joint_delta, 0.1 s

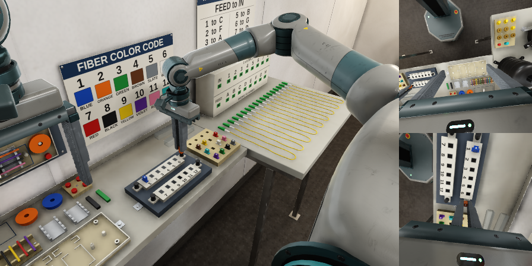R joints 99 36 -109 99 -84 76 -30, 622 -194 74, -1 0 -100, 100 2 -1, 11. L joints 125 53 -98 122 119 -96 70, 453 260 316, 0 0 -100, 0 100 0, 128. Torso joints 750. Base. Camera 98 319 627, 54 -63 -56, -76 -65 0

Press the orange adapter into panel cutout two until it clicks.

R497423502478510489552489 L499501500501499501500500 T501 B500500500
